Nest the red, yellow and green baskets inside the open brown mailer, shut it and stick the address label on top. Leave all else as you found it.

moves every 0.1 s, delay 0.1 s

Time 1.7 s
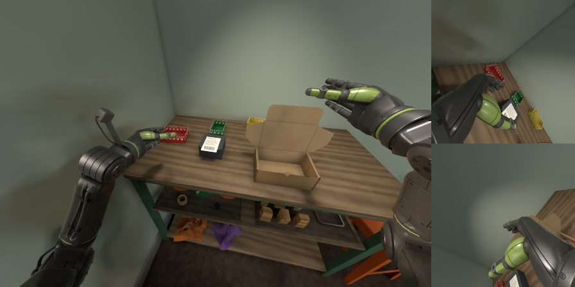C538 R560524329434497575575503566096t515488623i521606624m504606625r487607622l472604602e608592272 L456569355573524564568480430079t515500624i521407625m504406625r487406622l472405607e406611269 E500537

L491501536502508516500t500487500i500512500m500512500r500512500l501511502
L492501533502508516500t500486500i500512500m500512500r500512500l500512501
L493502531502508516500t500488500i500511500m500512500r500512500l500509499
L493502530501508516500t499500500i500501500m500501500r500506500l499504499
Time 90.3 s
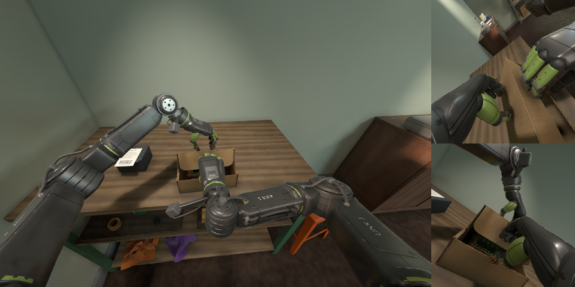C538 R490595332487575564489434575030t515524624i521570625m504568624r487571622l473573610e573585298 L489591356503600505403504478039t512480624i520426626m504426625r488424621l473422610e415569300 E500537

R501505498501500500500e502500500 L501503496
R501510496502500500500m500505502 L502506494
R501512497502500500500m500505502 L502507493
R501513498503500501500m500506502 L502508494
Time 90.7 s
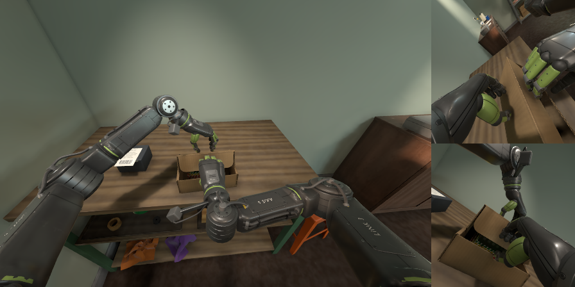C538 R490598331487574566489433573030t515524624i521570625m504569625r487571622l473573610e574586298 L489592355503600505403504478039t512480624i520426626m504426625r488424621l473422610e415570300 E500537

R500514498503500501500 L502509494
R500513498503500500500 L501509495
R500511499503500500500 L501508496
R500510500503500500500m500506501 L501508496
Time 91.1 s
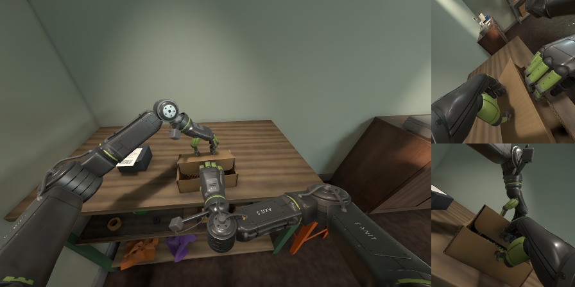C538 R490604331487570570490429569030t515524625i521570625m504569625r487571622l473573610e574591296 L490595353503600505403504478039t511480624i520426626m504426625r488424621l473422610e414572299 E500537

R500509501503499500500e502502498 L501508497
R500507501502499501500m500507501e502500499 L501507497
hold
R500500501500500500500
